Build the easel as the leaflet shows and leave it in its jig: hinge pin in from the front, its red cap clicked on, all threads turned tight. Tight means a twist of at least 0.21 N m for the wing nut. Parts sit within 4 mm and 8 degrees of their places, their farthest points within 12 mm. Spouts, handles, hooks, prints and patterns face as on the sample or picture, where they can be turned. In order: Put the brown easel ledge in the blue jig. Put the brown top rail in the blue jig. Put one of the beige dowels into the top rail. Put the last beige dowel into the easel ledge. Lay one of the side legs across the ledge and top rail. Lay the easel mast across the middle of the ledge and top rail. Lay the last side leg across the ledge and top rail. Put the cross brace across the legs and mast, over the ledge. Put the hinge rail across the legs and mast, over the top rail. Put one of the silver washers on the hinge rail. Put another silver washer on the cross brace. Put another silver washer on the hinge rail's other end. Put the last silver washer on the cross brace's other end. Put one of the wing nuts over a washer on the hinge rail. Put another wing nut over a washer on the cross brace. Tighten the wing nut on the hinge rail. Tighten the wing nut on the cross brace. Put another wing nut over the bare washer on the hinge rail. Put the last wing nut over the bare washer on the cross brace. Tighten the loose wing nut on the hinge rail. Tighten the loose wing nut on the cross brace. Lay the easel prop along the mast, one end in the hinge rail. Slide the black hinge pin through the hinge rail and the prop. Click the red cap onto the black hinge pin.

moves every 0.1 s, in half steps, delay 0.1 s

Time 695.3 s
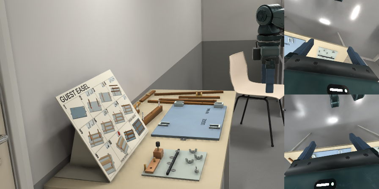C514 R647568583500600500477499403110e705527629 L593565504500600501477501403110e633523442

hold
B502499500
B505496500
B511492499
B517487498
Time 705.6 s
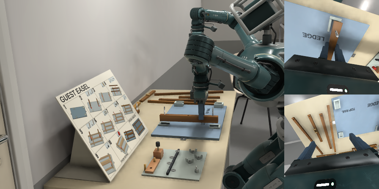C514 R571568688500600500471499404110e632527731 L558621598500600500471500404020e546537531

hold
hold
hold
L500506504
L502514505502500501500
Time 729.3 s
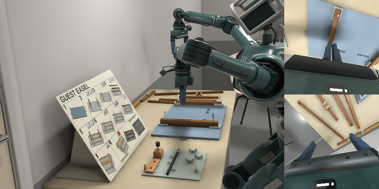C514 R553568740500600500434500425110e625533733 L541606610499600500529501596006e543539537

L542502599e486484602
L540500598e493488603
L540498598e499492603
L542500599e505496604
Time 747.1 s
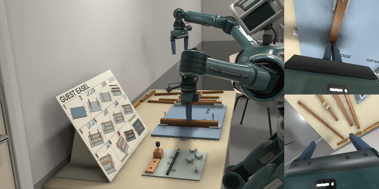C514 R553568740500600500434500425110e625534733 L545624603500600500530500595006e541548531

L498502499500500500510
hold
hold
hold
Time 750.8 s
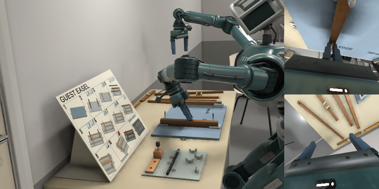C514 R553568740500600500434500425110e625533733 L547623602544589486532500595006e536555540

hold
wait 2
L500488500
L500474500
L494460498503504508500
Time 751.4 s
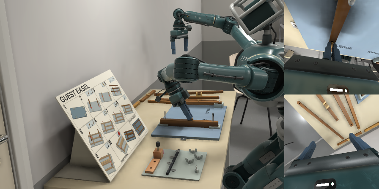C514 R553568740500600500434500425110e625533733 L546619602543589486532500595006e536554539

L486458497506506517500
L477474493509510525500
L471496491511512531500
L471508492514512534500
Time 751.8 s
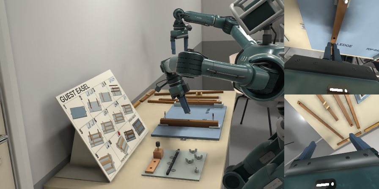C514 R553568740500600500434500425110e625533733 L542615601527596489538500593006e539549535

L470510494516512535500e516488466
L470508494517512533500
L469506492517512533500
L469508492519512534500
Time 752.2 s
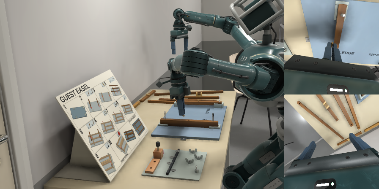C514 R553568740500600500434500425110e625533733 L535617599498600501547500588006e543548527

L470506494519514534500
L472504495519514534500
L472504495519512532500
L470504494522512531500
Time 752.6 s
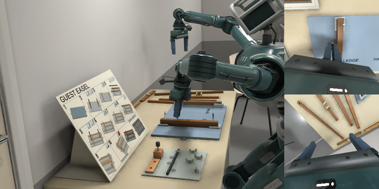C514 R553568740500600500434500425110e625533733 L529618598475595517556500583006e547551517

L472504495522512531500
L474504496522512531500
L474502496523512529500e534528453
L472502495525512530500
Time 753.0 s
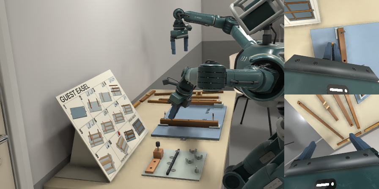C514 R553568740500600500434500425110e625533733 L523618597457584535563500578006e554557506

L472500495525512530500
L474500496525512528500
L476498496525514528500
L476498496527512528500
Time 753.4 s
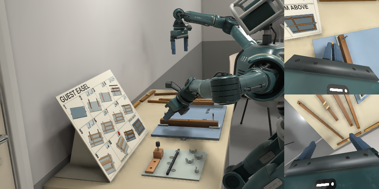C514 R553568740500600500434500425110e625533733 L517618596446565553570500571006e563566497

L476500495526512526500
L482506497518508518500
L490514498511504509500
L496518500509504506500
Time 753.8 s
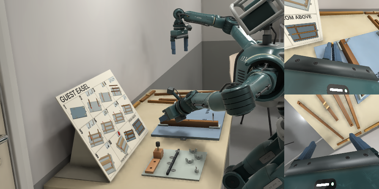C514 R553568740500600500434500425110e625533733 L514620595442552563574500568006e569571492

Re502500501 L497518501509504506500e509530495
L496518500507502505500e513540495
L496520498503500503500e513540495
L498520499e510536497
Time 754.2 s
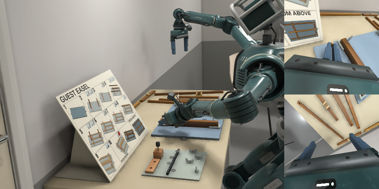C514 R553568740500600500434500425110e625534733 L513624595441547566575500566006e571578491

L501516498e507522499
L499510497e504512500
L500506500e503508499
Le502510501
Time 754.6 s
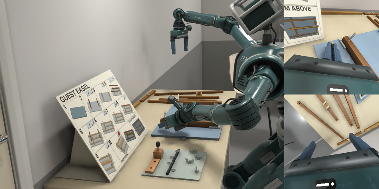C514 R553568740500600500434500425110e625533733 L513626595441547566575500566006e572582491

hold
L500502500
hold
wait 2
L500504500
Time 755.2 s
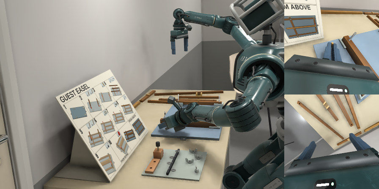C514 R553568740500600500434500425110e625534733 L513627595441547566575500566006e572583491

L500508500
L500510500e504514500
L501508498e508520501
L501506498e506514500
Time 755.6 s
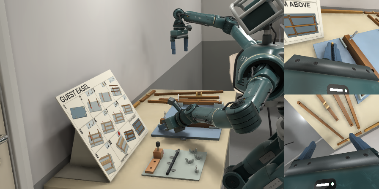C514 R553568740500600500434500425110e625533733 L513628595442547566575500566006e573585491

L500502500502500501513e500500500
Le500500500
hold
L500500500
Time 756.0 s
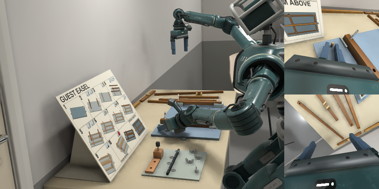C514 R553568740500600500434500425110e625534733 L513629595441547566575500566019e573585491

hold
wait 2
L502488501
L500472500498500499500
L498450499497500497500
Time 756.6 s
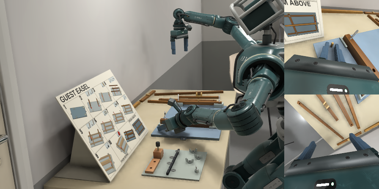C514 R553568740500600500434500425110e625534733 L514627595441547566575500566019e573584491

L497440501492500493505
L499452502484500487500
L499470502476500479500
L499484502473500476500
